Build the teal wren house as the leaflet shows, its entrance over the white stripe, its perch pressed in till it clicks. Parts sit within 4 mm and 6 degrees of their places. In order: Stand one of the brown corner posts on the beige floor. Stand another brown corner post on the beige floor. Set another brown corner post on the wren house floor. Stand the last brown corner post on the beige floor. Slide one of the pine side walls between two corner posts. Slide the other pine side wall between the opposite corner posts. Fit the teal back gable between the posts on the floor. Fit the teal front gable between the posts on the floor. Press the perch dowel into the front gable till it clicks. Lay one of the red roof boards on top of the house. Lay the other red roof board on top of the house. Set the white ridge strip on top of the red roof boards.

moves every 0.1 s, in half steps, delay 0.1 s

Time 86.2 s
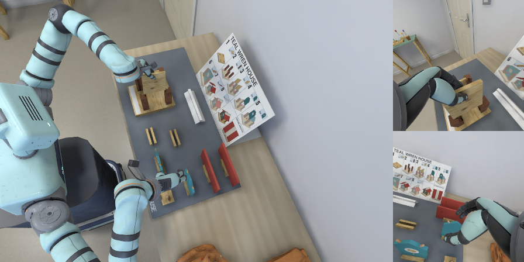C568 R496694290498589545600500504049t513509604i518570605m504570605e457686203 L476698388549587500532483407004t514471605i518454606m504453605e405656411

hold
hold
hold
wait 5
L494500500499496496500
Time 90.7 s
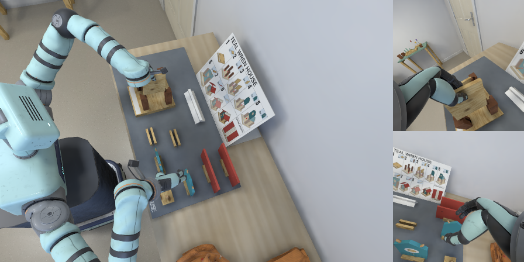C568 R496694290498589545600500504049t513509604i518570605m504570605e457686203 L476701388532594506538493408004t513470604i518453606m504453606e409653403

hold
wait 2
L494498500499500496500e504510509
L494500500499500492500
L494500502501498491500
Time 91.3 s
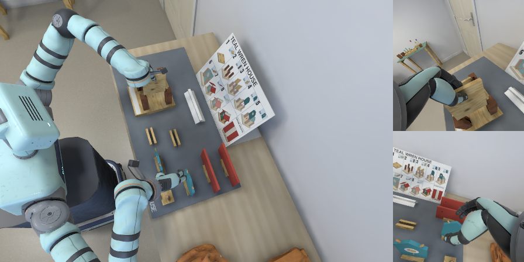C568 R496694290498589545600500504049t513509604i518570605m504570605e457686203 L476701388534594506538492408004t513470604i518453606m504453606e409653404

L494500500500498494500t501490497i499509496m500505497
hold
hold
L496500501500498500500
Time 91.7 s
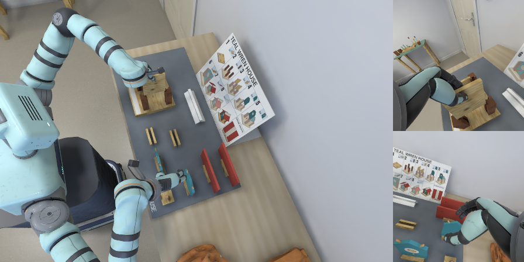C568 R496694290498589545600500504049t513509604i518570605m504570605e457686203 L476701388538592506538491408004t513471604i518454606m503453605e409654406

L497504503500496500500
L500504504
L500502504i499507498m500503499
L500502504
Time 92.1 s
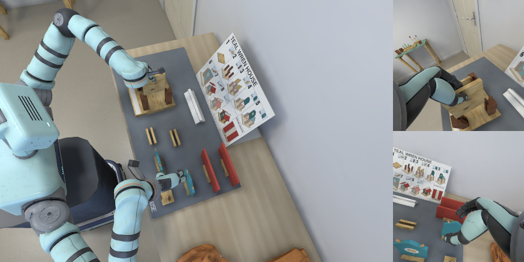C568 R496694290498589545600500504049t513509604i518570605m504570605e457686203 L476702388538592507540491409004t513471605i518454605m503454605e409655406

L499502503499504498500
L497502503
L496502501502502499500
L496500491511502500500
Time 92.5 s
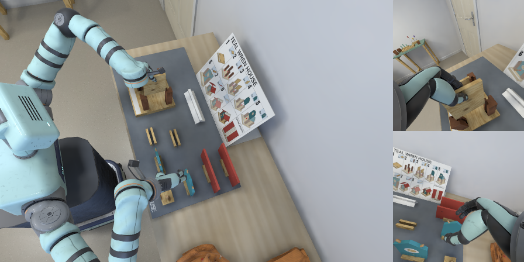C568 R496694290498589545600500504049t513509604i518570605m504570605e457686203 L476703389538592506538490408005t513471605i518454606m503453605e409656407

L499500481520502501500
L499502477522500502500
L497502477520498503500
L497502488513500501500
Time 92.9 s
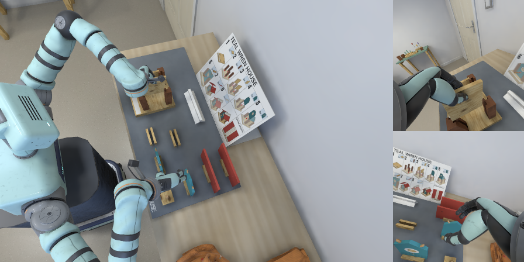C568 R496694290498589545600500504049t513509604i518570605m504570605e457686203 L477704386538591517537502407004t514471605i518454606m503454605e412653401

L497500497
hold
Lt499489496i499508496
hold
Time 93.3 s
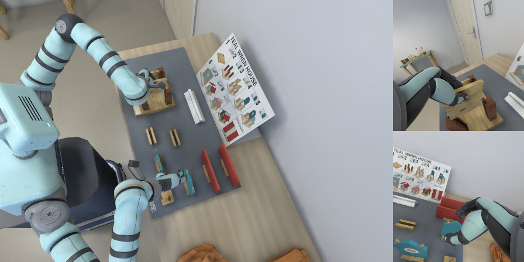C568 R496694290498589545600500504049t513509604i518570605m504570605e457686203 L477704384537590523537508408004t514471605i518454606m503454605e413652398

L496498501
L496496501
L496488501
L496480501
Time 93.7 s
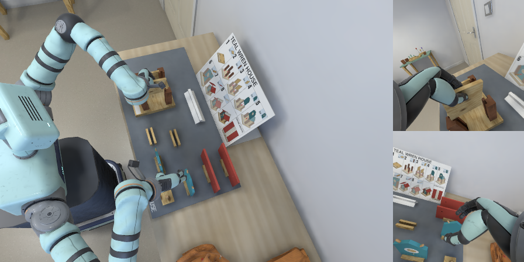C568 R496694290498589545600500504049t513509604i518570605m504570605e457686203 L477704384537590522537508408004t514471604i518454605m503454605e413652398

L496476501
L496476501499500498500
L496484506496500495500
L495492509492502490500
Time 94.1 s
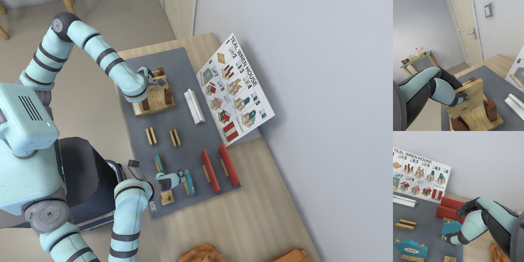C568 R496694290498589545600500504049t513509604i518570605m504570605e457686203 L476700384537590522537507408004t513471604i517454605m503453606e412650397

L494500511485502484500
L491502514482502481500
L491502514484502481500
L492502512487502484500
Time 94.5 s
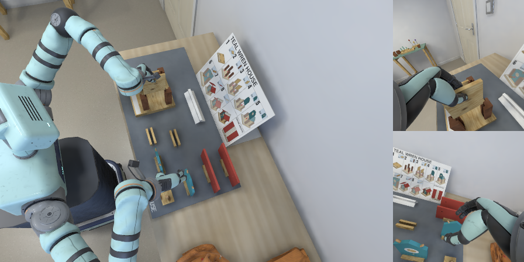C568 R496694290498589545600500504049t513509604i518570605m504570605e457686203 L476700386547587513536494407004t513471604i517454605m503453606e408653405

L495502509489502489500
L496500506493502492500t499490497i500507498m501504498
hold
hold
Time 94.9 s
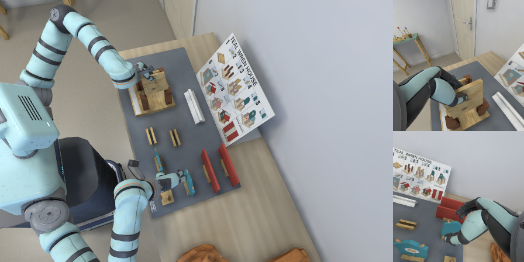C568 R496694290498589545600500504049t513509604i518570605m504570605e457686203 L475701388556583505534483407004t513471604i518454605m503453606e405657412

hold
hold
hold
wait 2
L497498499494496502500
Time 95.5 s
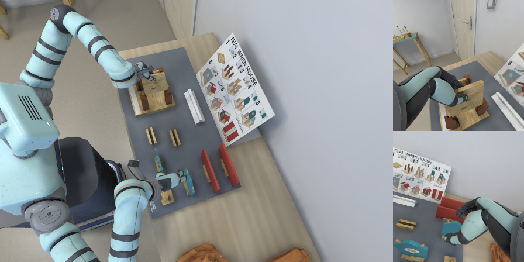C568 R496694290498589545600500504049t513509604i518570605m504570605e457686203 L475701388556583505534483407005t513471604i518455606m504453606e404657412

L497500499491494506500
L500500500491494506500
L500500500493494505500
hold
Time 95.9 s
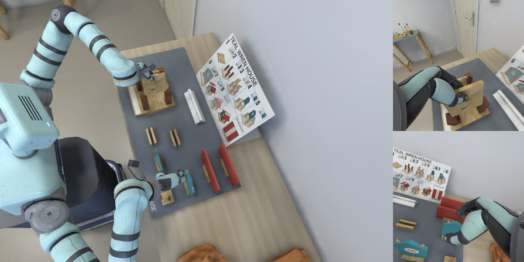C568 R496694290498589545600500504049t513509604i518570605m504570605e457686203 L476701388553585503537480409005t513471604i518455606m504453606e405657412

L496498501
L494500502500498500500t500489496i499506497
L495504504500496500500
L500504504500496500500
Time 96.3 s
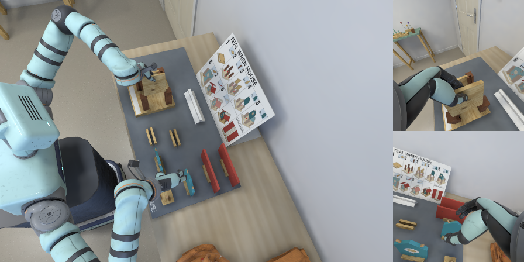C568 R496694290498589545600500504049t513509604i518570605m504570605e457686203 L476701388552585503539479410005t513471604i518455606m504453606e406657412

L501502504
L501500502500502500500
L499500503500504500500
L497502503
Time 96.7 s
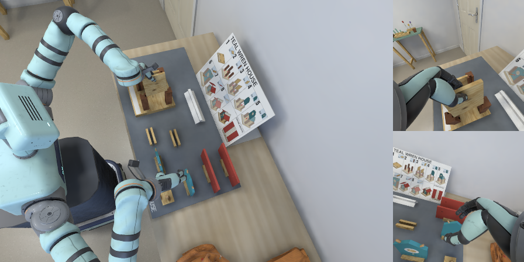C568 R496694290498589545600500504049t513509604i518570605m504570605e457686203 L476703388552586503541479411005t513471604i518454605m504453606e406658412

L496502501502502499500
L497502493511502500500
L499500481518502502500
L499500477522500502500
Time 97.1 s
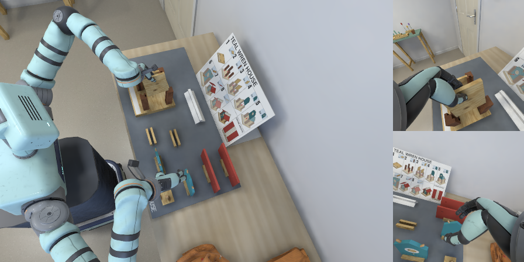C568 R496694290498589545600500504049t513509604i518570605m504570605e457686203 L476704388552585505539482410004t513471604i518454605m504453606e407658411

L500502478522500502500
L499500487513500501500
Lt501490497m500505497
hold
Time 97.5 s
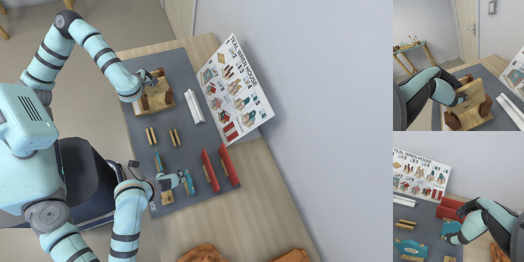C568 R496694290498589545600500504049t513509604i518570605m504570605e457686203 L476704384550585518539496408004t513471604i518454605m504453606e411654404

hold
hold
hold
L498488501
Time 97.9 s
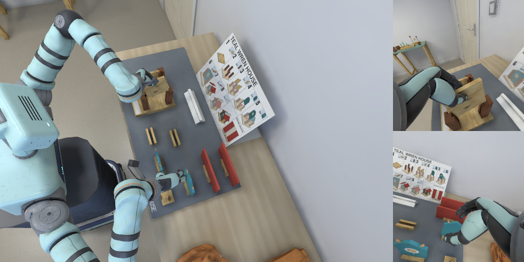C568 R496694290498589545600500504049t513509604i518570605m504570605e457686203 L476704384550584518539496408004t513471604i518454605m504453605e411654404

L498478501e500500500
L496474501498500501500
L495478504494500502500
L497488508489502504500
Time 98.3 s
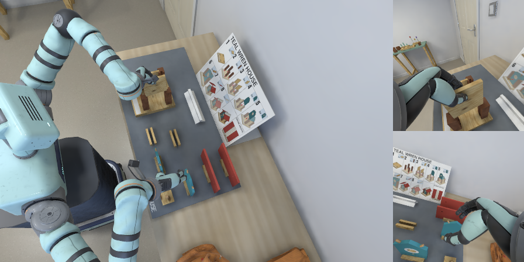C568 R496694290498589545600500504049t513509604i518570605m504570605e457686203 L476700384550585517539495408004t513471604i518454605m504454605e410653404

L499496513484504508500
L498500516479504513500
L498500516479504513500
L498498512484504508500
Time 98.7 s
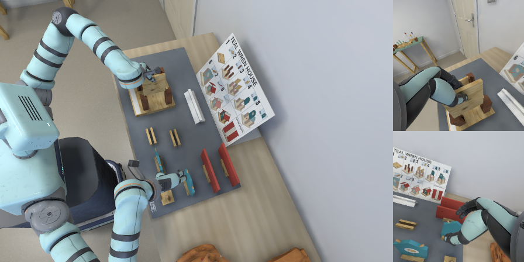C568 R496694290498589545600500504049t513509604i518570605m504570605e457686203 L476700386544590504537486408004t513471604i518454605m504454605e408655407

L497498508489502504500
L497498503494502502500
L496496501
hold
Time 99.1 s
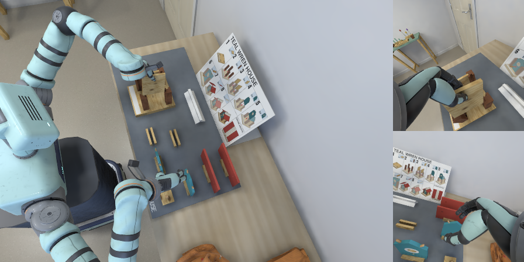C568 R496694290498589545600500504049t513509604i518570605m504570605e457686203 L476700388540591497536481409004t513471604i518454605m504454605e407657410

hold
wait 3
L498500501502500495500
L496502501504498490500
L496504500504498488500
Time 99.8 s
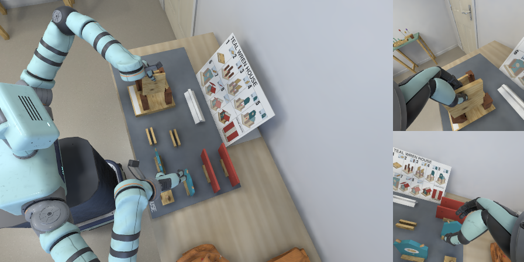C568 R496694290498589545600500504049t513509604i518570605m504570605e457686203 L476701388543590498536481409004t513471604i518454605m504454605e407657410

L496502501503500490500
L496500501
hold
L496500501500496500500
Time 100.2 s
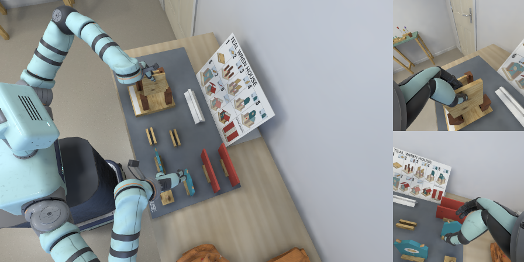C568 R496694290498589545600500504049t513509604i518570605m504570605e457686203 L476702388548588500535481408004t513471604i518454605m504454605e406658412

L497504503500494500500t501489497m500504499
L500504504
L501502504
L501502502500502500500
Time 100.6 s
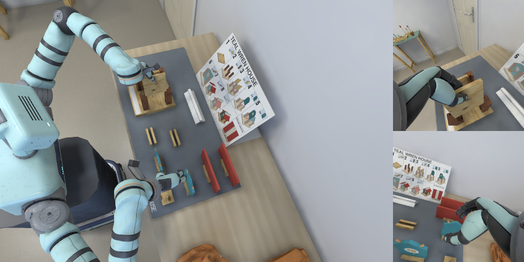C568 R496694290498589545600500504049t513509604i518570605m504570605e457686203 L476703388547588501537481409004t513471604i518454605m504453605e406658412

L499502503500504500500
L497500503
L496500501502502499500
L497502493511502500500
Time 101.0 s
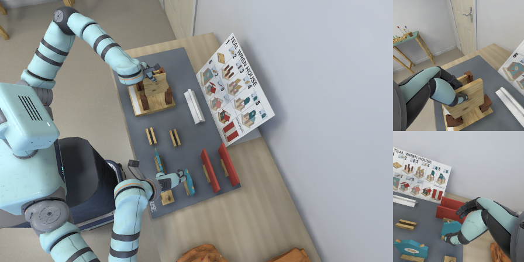C568 R496694290498589545600500504049t513509604i518570605m504570605e457686203 L477704389547588500536481409004t513471604i518454605m504454605e406659412

L497502482518502502500
L499502477522500502500
L499504477522500502500
L499504486513500501500
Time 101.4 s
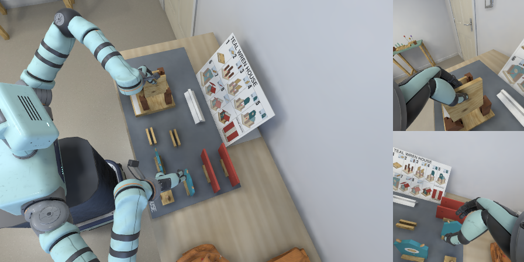C568 R496694290498589545600500504049t513509604i518570605m504570605e457686203 L477704386547588512535494407004t515471604i518454605m504454605e409656407

hold
hold
hold
Lt498489496
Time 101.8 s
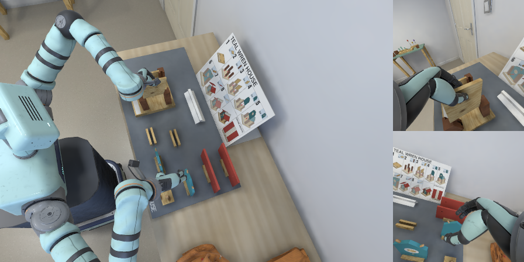C568 R496694290498589545600500504049t513509604i518570605m504570605e457686203 L477705384546587515535498406004t515471604i518454605m504454605e411655404

hold
L496496501
L496488501
L496478500
L494474502499500496500
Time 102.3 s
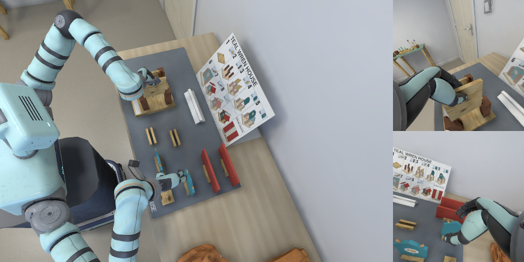C568 R496694290498589545600500504049t513509604i518570605m504570605e457686203 L477703385546587515535498406004t513471604i518454605m504454606e411654404

L494478507496502495500
L493488514490504491500
L491496516487506488500
L491500516489504487500
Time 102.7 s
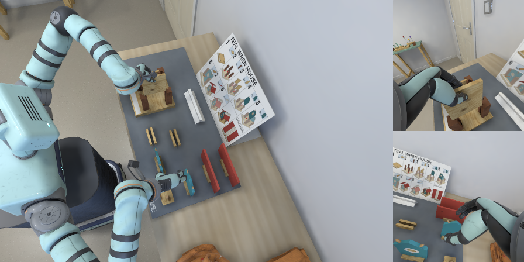C568 R496694290498589545600500504049t513509604i518570605m504570605e457686203 L476700386551585509533491406004t513471604i518454605m504453606e407654407

L492498512492502490500
L494498507494502496500
hold
Li500506498m500505497
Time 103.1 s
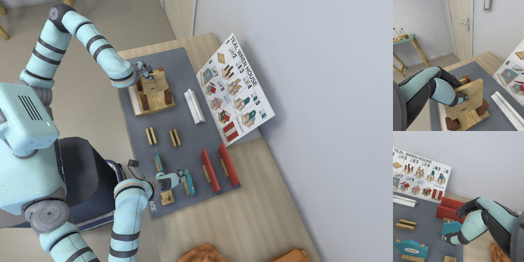C568 R496694290498589545600500504049t513509604i518570605m504570605e457686203 L475700388556583504530484406004t513471604i518454605m504453606e404657413

hold
hold
hold
hold
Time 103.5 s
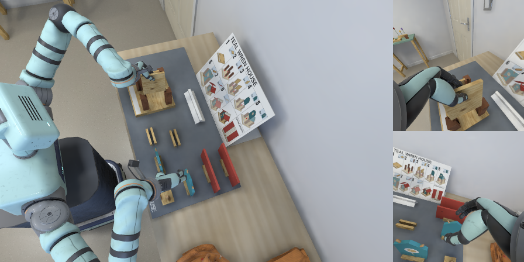C568 R496694290498589545600500504049t513509604i518570605m504570605e457686203 L475700388556583504530484406004t513471604i519454605m503453605e403657413

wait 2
L497502499500498500500
L499506498500494500500
L501506497500494500500
L499504498500496500500
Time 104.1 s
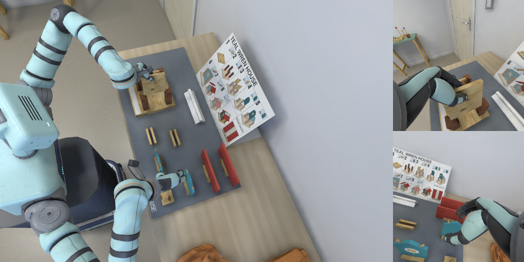C568 R496694290498589545600500504049t513509604i518570605m504570605e457686203 L475701388556583505532484407004t513471604i519454605m503453605e404657412

L498500501
hold
hold
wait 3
L498498501501498502500
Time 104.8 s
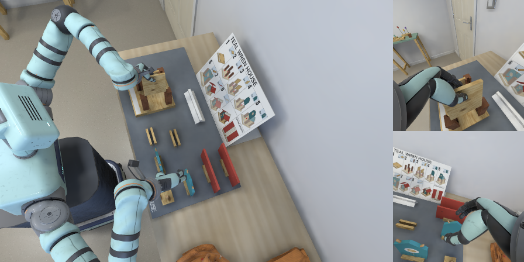C568 R496694290498589545600500504049t513509604i518570605m504570605e457686203 L476702388555583506534484407004t513471604i519454605m503453605e405657412

L496500501501496502500
L496502501500496500500
L497504503
L500502504500498500500
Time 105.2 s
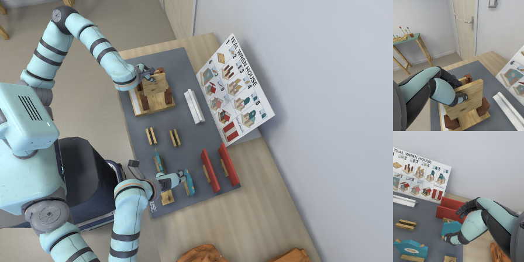C568 R496694290498589545600500504049t513509604i518570605m504570605e457686203 L476703388555583507536485408004t513471604i519454605m503453605e406657411

hold
hold
hold
L498498501
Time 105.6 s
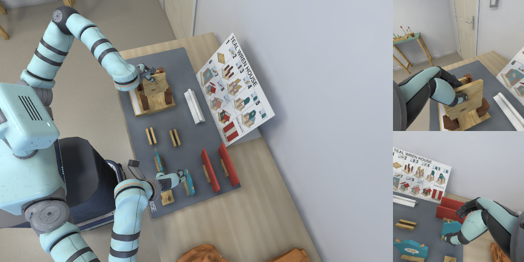C568 R496694290498589545600500504049t513509604i518570605m504570605e457686203 L476703388554584508537485408004t513471604i519454605m503453605e406657411

L501498502
L500500504501502497500
hold
L497500503500502500500
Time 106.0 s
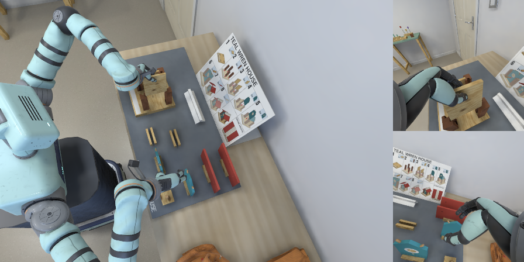C568 R496694290498589545600500504049t513509604i518570605m504570605e457686203 L476704389555583508536485408004t513471604i519454605m503453605e406658412

L496500501500504500500
L498500501
L498498501
hold
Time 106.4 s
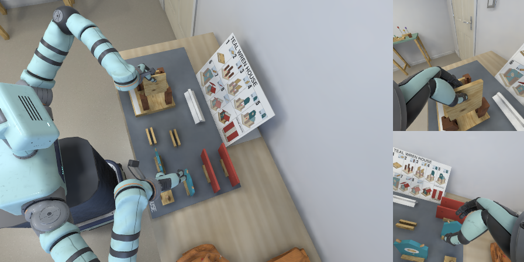C568 R496694290498589545600500504049t513509604i518570605m504570605e457686203 L476704389555583507534485407004t513471604i519454605m503453605e406658412

hold
L498498494507500502500
L497500488513500501500
L497500486515500500500
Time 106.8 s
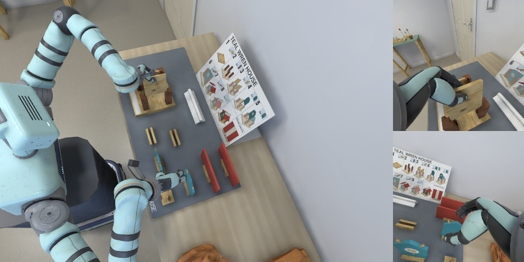C568 R496694290498589545600500504049t513509604i518570605m504570605e457686203 L476705388555583510534488407004t513471604i519454605m503453605e407658411

L497502486515498500500
L499502486516500502500
L497502486516500502500
L497500493
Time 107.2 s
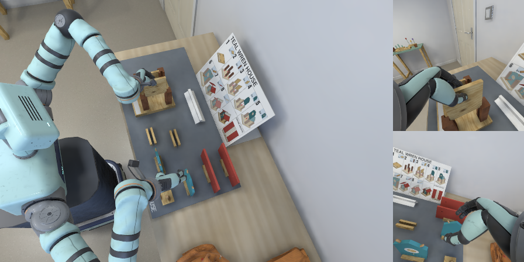C568 R496694290498589545600500504049t513509604i518570605m504570605e457686203 L476706385554582520535500406004t513471604i519454605m503453605e410655405

hold
hold
L496510500502500499500
L497526499
